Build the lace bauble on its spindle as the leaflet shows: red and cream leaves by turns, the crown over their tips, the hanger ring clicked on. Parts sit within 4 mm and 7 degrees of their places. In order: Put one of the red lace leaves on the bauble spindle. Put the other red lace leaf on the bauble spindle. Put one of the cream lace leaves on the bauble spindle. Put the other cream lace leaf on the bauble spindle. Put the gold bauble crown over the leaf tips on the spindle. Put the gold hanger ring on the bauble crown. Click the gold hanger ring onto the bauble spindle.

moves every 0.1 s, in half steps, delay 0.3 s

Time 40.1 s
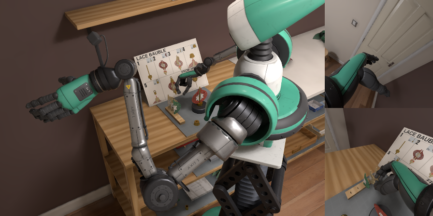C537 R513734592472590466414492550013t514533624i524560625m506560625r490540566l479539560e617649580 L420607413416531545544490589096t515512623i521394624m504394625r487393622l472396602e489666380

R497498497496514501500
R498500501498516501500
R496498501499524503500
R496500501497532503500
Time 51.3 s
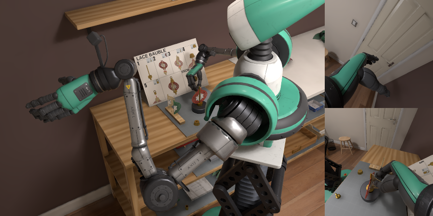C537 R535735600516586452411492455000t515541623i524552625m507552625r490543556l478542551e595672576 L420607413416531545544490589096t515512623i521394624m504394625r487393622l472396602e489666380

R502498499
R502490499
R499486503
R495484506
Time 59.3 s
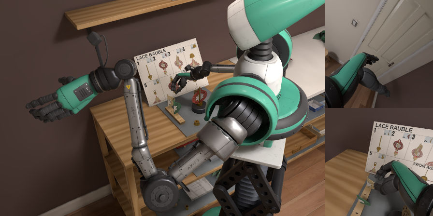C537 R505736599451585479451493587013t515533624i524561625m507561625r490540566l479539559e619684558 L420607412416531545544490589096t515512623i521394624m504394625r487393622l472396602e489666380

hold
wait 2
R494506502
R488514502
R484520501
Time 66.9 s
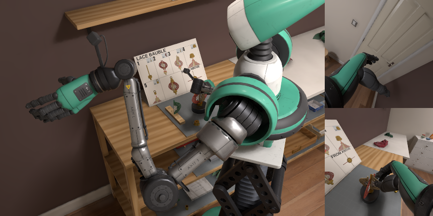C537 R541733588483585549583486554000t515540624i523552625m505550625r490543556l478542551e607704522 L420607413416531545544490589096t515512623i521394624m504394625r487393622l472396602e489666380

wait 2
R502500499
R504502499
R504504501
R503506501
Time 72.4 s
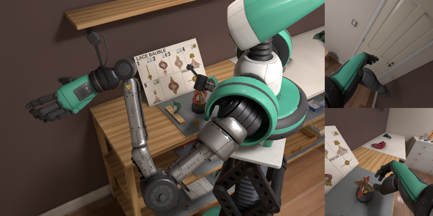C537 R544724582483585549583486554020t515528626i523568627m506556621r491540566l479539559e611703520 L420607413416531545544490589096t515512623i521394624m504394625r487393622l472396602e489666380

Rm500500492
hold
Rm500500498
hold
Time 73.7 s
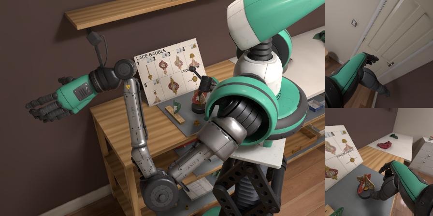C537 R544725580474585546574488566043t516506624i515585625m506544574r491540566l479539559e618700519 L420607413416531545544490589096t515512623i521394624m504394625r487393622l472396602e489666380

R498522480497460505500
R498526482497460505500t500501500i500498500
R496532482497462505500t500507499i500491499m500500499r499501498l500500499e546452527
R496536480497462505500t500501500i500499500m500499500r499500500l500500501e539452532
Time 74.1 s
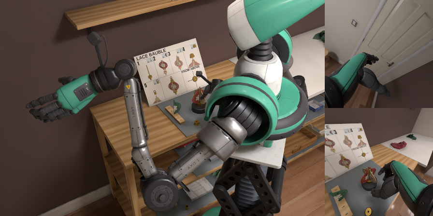C537 R543728575459584534553492584032t516514624i515578625m506544574r491540566l479539559e633691521 L420607413416531545544490589096t515512623i521394624m504394625r487393622l472396602e489666380

R498540482497462505500i500502500m500500501e531454532
R498544482495462504500m500500501r500500501l500500501
R496550482495462504500
R495552483497462503500
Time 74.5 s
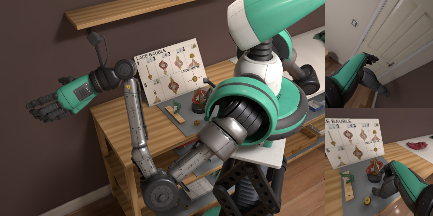C537 R541735570448583519526495596024t516518624i515572625m506544573r490540565l479539559e643681527 L420607413416531545544490589096t515512623i521394624m504394625r487393622l472396602e489666380

R493550485497466503500e498486534
R492548488496474501500
R491536492498484501500
R492520496498492501500
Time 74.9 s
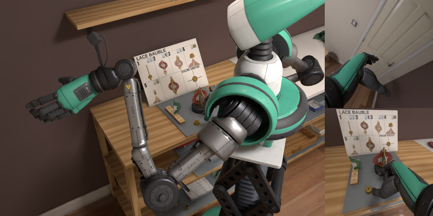C537 R540745565443582500498498600029t515516625i515577625m506544574r490540566l479539560e646674533 L420607413416531545544490589096t515512623i521394624m504394625r487393622l472396602e489666380

R495508497
hold
hold
R501500502
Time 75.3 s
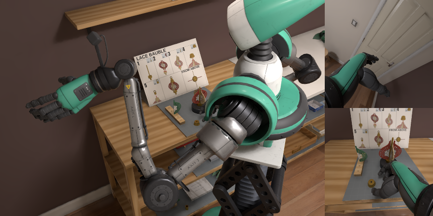C537 R539753563442581491484500599029t515516625i515577625m506544574r490540566l479539560e645675537 L420607413416531545544490589096t515512623i521394624m504394625r487393622l472396602e489666380

hold
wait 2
R490510501
R482520502
R477526501
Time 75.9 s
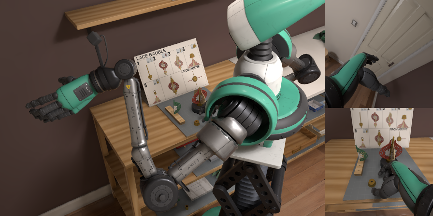C537 R538754563443581490484501599029t515516625i515577625m506544574r490540566l479539560e645675537 L420607413416531545544490589096t515512623i521394624m504394625r487393622l472396602e489666380

R477528501
R483526499
R489522497e485516499
R493516498
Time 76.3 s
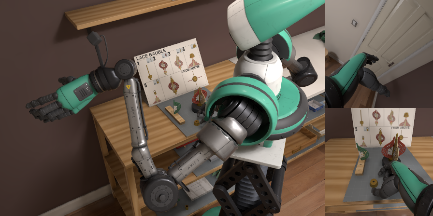C537 R535758563443581490484500599029t515516625i515577625m506544574r490540566l479539560e641679536 L420607413416531545544490589096t515512623i521394624m504394625r487393622l472396602e489666380

R498510501
R500506500
Rt499500500
hold
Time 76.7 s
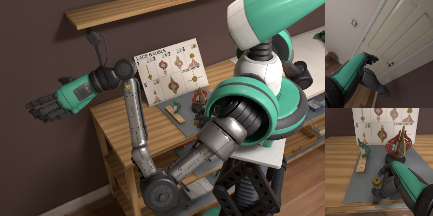C537 R532763562443581490484500599029t515516625i515577625m506544574r490540566l479539560e638683536 L420607413416531545544490589096t515512623i521394624m504394625r487393622l472396602e489666380

Rt498500500i499500500
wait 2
R500502500t497500500
R498500501t498503500i500498500
Rt499505500i500495500
hold
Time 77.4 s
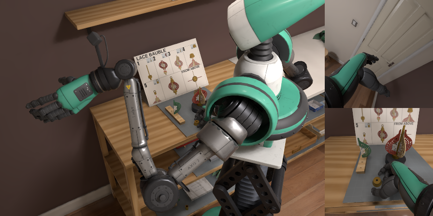C537 R532763562442581490484501599029t516516624i515577625m506544574r490540566l479539560e638683536 L420607412416531545544490589096t515512623i521394624m504394625r487393622l472396602e489666380

R501500502502500499500i500496500
Rt500505500i500496500
Rt500505500i500496500
Rt500505500i500496500
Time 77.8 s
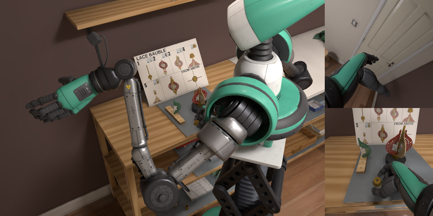C537 R532763562443581490484501599025t515518625i515573625m506543574r490540566l479539560e638683536 L420607413416531545544490589096t515512623i521394624m504394625r487393622l472396602e489666380

Rt500505500i500496500
Rt499506500i500496500
Rt499506499i500496500
Rt499506499i500495500
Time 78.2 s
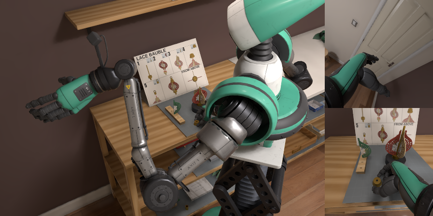C537 R532763563443581491484500599019t516522625i515569625m506543574r490540566l479539560e638683536 L420607413416531545544490589096t515512623i521394624m504394625r487393622l472396602e489666380

Rt499503499i500495500
Rt500504499i500496499l500500499
Rt500509498i501492497m500500497r500500497l501500498
Rt501514496i502488496l501500497
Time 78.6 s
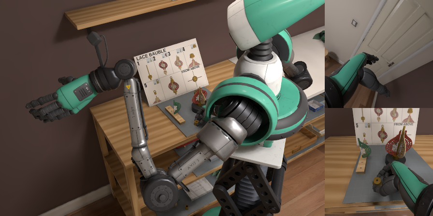C537 R532763563443581491484500599013t516527625i515566626m506543574r490540566l479539560e638683536 L420607413416531545544490589096t515512623i521394624m504394625r487393622l472396602e489666380

Rm500500497r500500497
Rm500500497r500500497l501500497
Rt500508498i500493498m500500497r500500497
Rt500506499i500495499m500500497r500500497l501500498
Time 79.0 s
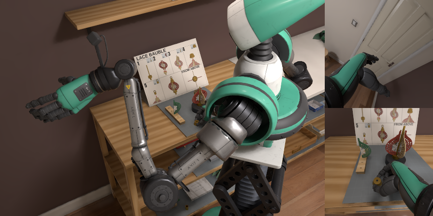C537 R532763563443581491484500599012t516527624i516565625m506544572r490540564l479539558e638683536 L420607413416531545544490589096t515512623i521394624m504394625r487393622l472396602e489666380

Rm500500497r500500497l500500498
Rm500500497r500501498l500501498
Rm500500497
R500498500
R500492500m500501499r500501499l500501499
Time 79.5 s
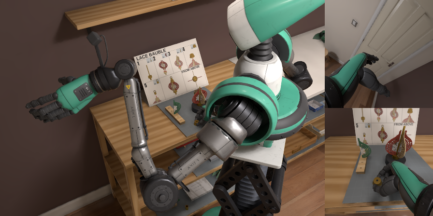C537 R532763563443581491484500599012t516527624i515565625m506544568r490540560l479539554e638684536 L420607413416531545544490589096t515512623i521394624m504394625r487393622l472396602e489666380

R500478500
R505464503
R514448512e523462526
R523436520e530446535
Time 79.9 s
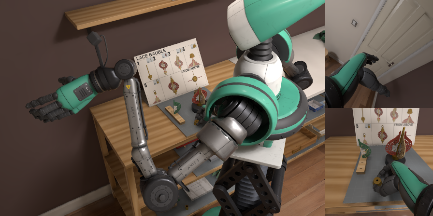C537 R532761563443582491484500599012t516527624i515566625m506544565r490541559l479540553e638683536 L420607413416531545544490589096t515512623i521394624m504394625r487393622l472396602e489666380

R531428530i501493498r499501500e534434535
R535424537t500508498i501492498m500500499r499501499e535424531
R534426542t500510498i501490498l500501499e531422526
R532430547t501512497i502488497m500500498r500501498e536450480
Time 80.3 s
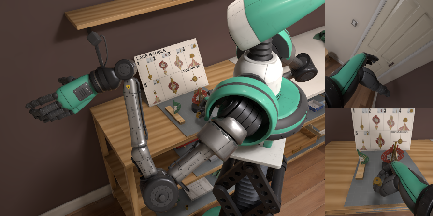C537 R536749566443582491484500599013t516527624i515566625m506545565r490541558l479541553e643675541 L420607413416531545544490589096t515512623i521394624m504394625r487393622l472396602e489666380

R531434557t501514496i502487496e535492432
R528438567t501512497i502488496l500500499e526510429
R521448571t501510498i501490497e509506468
R513458574t501509498i501492498e499498504
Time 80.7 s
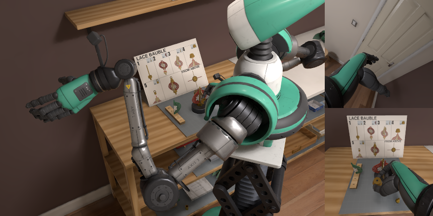C537 R543734576443582490484500599012t515528624i515565625m506545564r490542557l478542552e650661544 L420607413416531545544490589096t515512623i521394624m504394625r487393622l472396602e489666379

R507474563t501506499i501495499e495502512
R503488543m500500501r500500501l501500501e494508508
R500492521e494508502
Rm500500502
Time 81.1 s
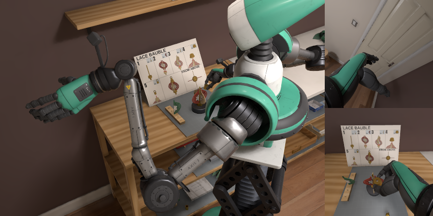C537 R547723591443581491484500599012t515527624i515565625m506545563r490543556l478542551e653661536 L420607412416531545544490589096t515512623i521394624m504394625r487393622l472396602e489666379

hold
hold
hold
hold
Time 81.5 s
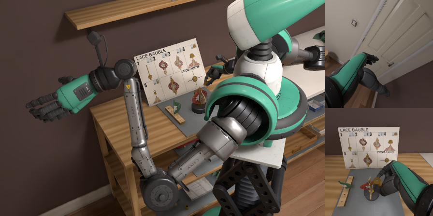C537 R548722595443581491484500599013t516527625i516565625m506545564r490543557l479542552e652662537 L420607413416531545544490589096t515512623i521394624m504394625r487393622l472396602e489666380

R490500501
R481500500e487524500
R470500497e480542496
R465502496e475548493
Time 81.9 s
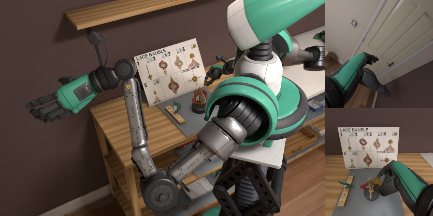C537 R547722595443581491484500599013t516527625i516565625m506545565r490543557l479542552e652662537 L420607413416531545544490589096t515512623i521394624m504394625r487393622l472396602e489666380

R470510497e475544493
R479516498e481534493
R489522499e487522494
R497524499e494514494
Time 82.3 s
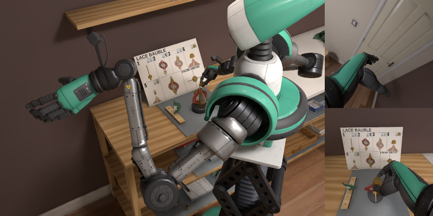C537 R541722595443581491484500599013t516527625i516565625m506545565r490543557l479542552e648670537 L420607413416531545544490589096t515512623i521394624m504394625r487393622l472396602e489666380

R502520499
R502516499
R501510502
R501512502
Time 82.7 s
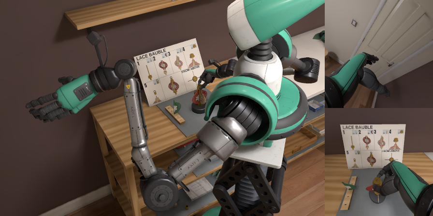C537 R539727594443582491484500599013t516527625i516565625m506545565r490543557l479542552e645675536 L420607413416531545544490589096t515512623i521394624m504394625r487393622l472396602e489666380

R500512500
R500508500t501505499i500495499
Rt500502500i500498500
Rt500499500i500501500
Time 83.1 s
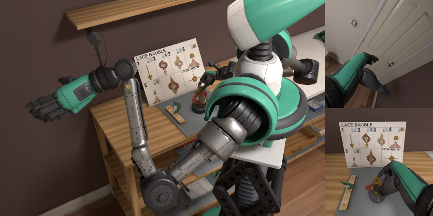C537 R539730595443581491484500599013t516527625i516565625m506545565r490543557l479542552e644676535 L420607413416531545544490589096t515512623i521394624m504394625r487393622l472396602e489666380

Rt500499500
Rt500498500i500502500
Rt500497500i500502500
Rt500494500i500506500m500500501r500499501l500499501
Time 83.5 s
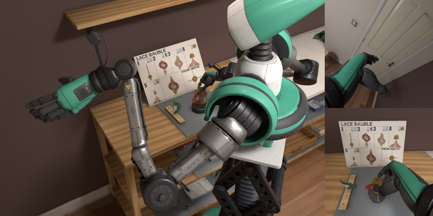C537 R539731595443581491484500599014t516526625i515567626m506545565r490543557l479542552e644677535 L420607413416531545544490589096t515512623i521394624m504394625r487393622l472396602e489666380

Ri500505500m500499505r500498504l500498503
Rm500500506r500499504l500499503
Rm500500506r500499503l501498503
Rt499500500m500500505r500500502l501499504
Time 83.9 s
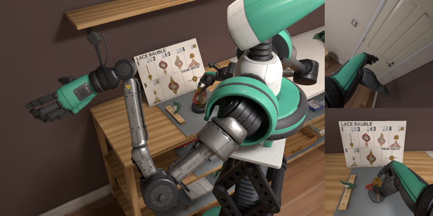C537 R539731595443581491484500599020t516522625i515571626m506545565r490542558l478541552e644677535 L420607413416531545544490589096t515512623i521394624m504394625r487393622l472396602e489666380

Rr500500502l501499504
Rr500500502l500500503
Rr500500502
Rr500500502l500500501
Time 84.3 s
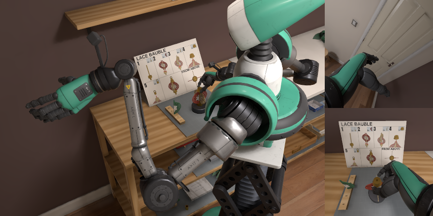C537 R539731595443581491484500599023t515520625i515573626m506544573r490541562l479539557e644677535 L420607413416531545544490589096t515512623i521394624m504394625r487393622l472396602e489666380

R500498500r500500502
R500492500
R502482499
R508474499500496500500
R517470501500490500500t500504500i500497500
R528480504500480500500t500505499i500496499e529438526
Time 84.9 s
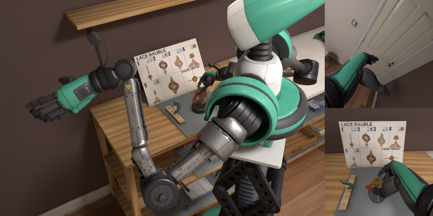C537 R539730595443581491484500599023t515520625i515573626m506544574r490541565l479539559e644677535 L420607413416531545544490589096t515512623i521394624m504394625r487393622l472396602e489666380

R537492503500472500500t501509498i501492498m500500498r500500499l500501499e529424533
R540504502500468500500t500502500i500498500m500500501r500499501l501500500e522434524
R540510502500468500500t500505499i500495499m500500499r500500499l500500499e513468502
R540516500500466500500t500497501i499504501m500500501r500499500e507494489
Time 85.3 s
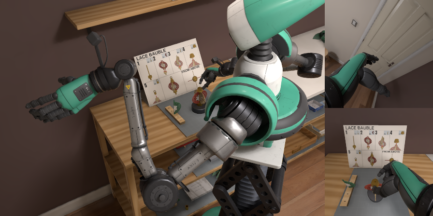C537 R543725595444582486476500597019t515523625i515571625m506544574r490541566l479539559e649668538 L420607413416531545544490589096t515512623i521394624m504394625r487393622l472396602e489666380

R541522495500464500500i499501500r500500501l500500501e502508487
R539528492500464500500t500497501r500500501l500500501e495532477
R538534488502462499500e485556465
R536540482502462499500e476566464
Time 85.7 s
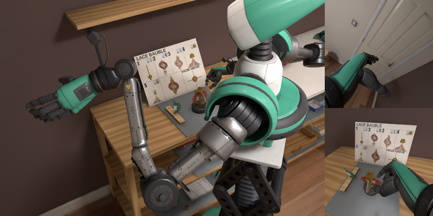C537 R552727594449582473454500589012t515528624i516567624m506544573r490540565l479539559e652660540 L420607413416531545544490589096t515512623i521394624m504394625r487393622l472396602e489666380

R534546476500462500500e473558475
R533554473500462500500
R533560471500462500500
R529560472500466500500
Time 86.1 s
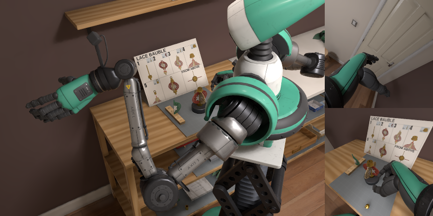C537 R561735591458582461431500573017t515525625i515569625m507544574r490540566l478539560e650670533 L420607413416531545544490589096t515512623i521394624m504394625r487393622l472396602e489666380

R521556472500472500500
R511542475502482499500
R503526484501492497500
R499514492
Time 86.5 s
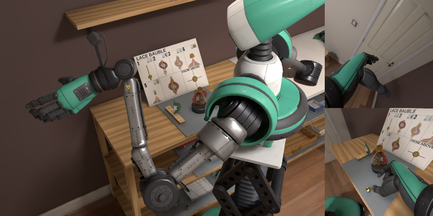C537 R568747584470582450414500551016t515525625i515569625m507544574r490540566l478539560e645677533 L420607413416531545544490589096t515512623i521394624m504394625r487393622l472396602e489666380

hold
R500500500500500500500
hold
hold
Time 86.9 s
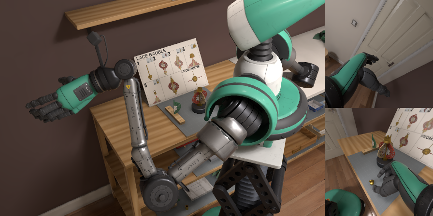C537 R569754581475582448410500544016t515525625i515569625m507544574r490540566l478539560e643679533 L420607413416531545544490589096t515512623i521394624m504394625r487393622l472396602e489666380

R497500499
R494510494
R489520487
R488526483
R490528482
R493526485
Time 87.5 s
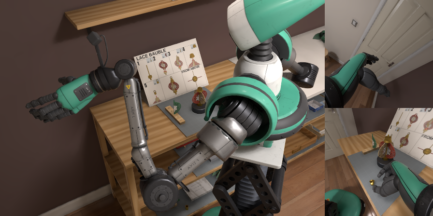C537 R569755580475582448410500544016t515525625i515569625m507544574r490540566l478539560e642680533 L420607413416531545544490589096t515512623i521394624m504394625r487393622l472396602e489666380

R494522489
R496516495
R499510498
R500506500
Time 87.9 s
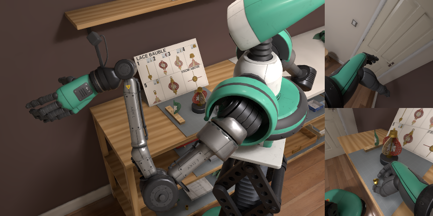C537 R567761576475582448410500544016t515525625i515569625m507544574r490540566l478539560e640682532 L420607413416531545544490589096t515512623i521394624m504394625r487393622l472396602e489666380

Rt498500500
hold
Ri500500501
Rt497501500
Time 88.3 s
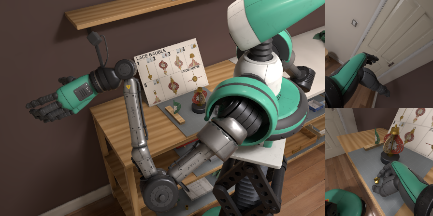C537 R566763576475582448410500544017t517524625i515569625m507544574r490540566l478539560e639683532 L420607413416531545544490589096t515512623i521394624m504394625r487393622l472396602e489666380

Rt496501499
Ri500501500
R499502498
R497500499t497503500i500497500
Rt499504500i500495500
hold
Rt499506500i500494500
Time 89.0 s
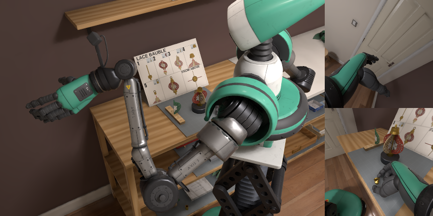C537 R566763576475582448410500544017t516524624i515568625m507544574r490540566l478539560e639684532 L420607413416531545544490589096t515512623i521394624m504394625r487393622l472396602e489666380

Rt499506500i500495500
Ri500495500
Rt499508499i501494500
Rt499508499i501494500
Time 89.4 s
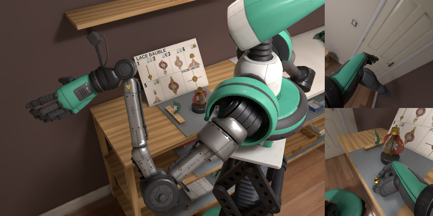C537 R566762576475582448410500544014t516525625i515563626m507544574r490540566l478539560e640683532 L420607413416531545544490589096t515512623i521394624m504394625r487393622l472396602e489666380

Rt499508499i501494500
Rt499504499i500497499
Rt499509497i501494497m500500499r500500499l501500499
Rt500513496i502490496m500500497r500500497l501500497
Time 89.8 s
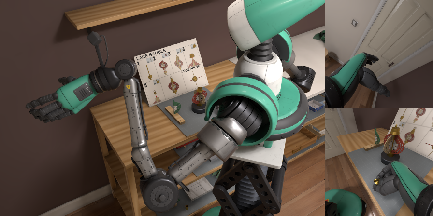C537 R566762576475582448410500544007t516528625i516557626m507544574r490540566l478539560e640683532 L420607413416531545544490589096t515512623i521394624m504394625r487393622l472396602e489666380

Rt500515496i502489496
Rm500500497r500500497
Rm500500497r500500497l501500497
Rt500513497i502488496m500500497
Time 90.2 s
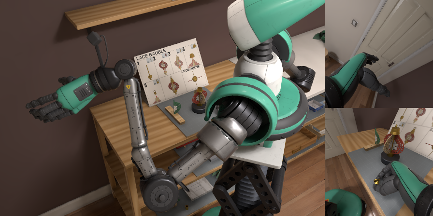C537 R566762576475582448410500544005t516529625i516556625m507544573r490540565l479539559e639683532 L420607413416531545544490589096t515512623i521394624m504394625r487393622l472396602e489666380

Rm500500497r500500497
Rm500500497r500500497l500500498
R500496500
R500490500m500500497r500501497l500501498
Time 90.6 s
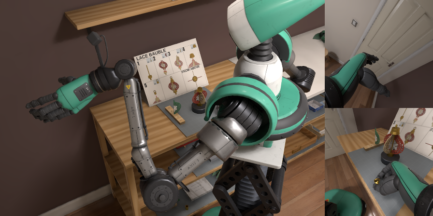C537 R566762576475582448410500544005t516530625i516556626m507544569r490540561l479539555e639683532 L420607413416531545544490589096t515512623i521394624m504394625r487393622l472396602e489666380

R498478501t501509498i501492497m500500497
R497466503500504500500t501505499i500494498m500501498r499501499
R492458507500512500500m500500501r499502500l500501500e521478493
R487454512501522502500r499501501l500501501
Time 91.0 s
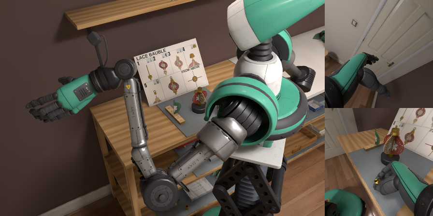C537 R566762576475582448410500544004t515531625i517556626m507544566r490540558l479539553e640683532 L420607413416531545544490589096t515512623i521394624m504394625r487393622l472396602e489666380

R483454518499530503500t501506498m500500502
R479456521498534501500t501507498r500500501
R476454524500536500500i501495498m500500501r500500501l500500501
R476454522500536500500e510492478
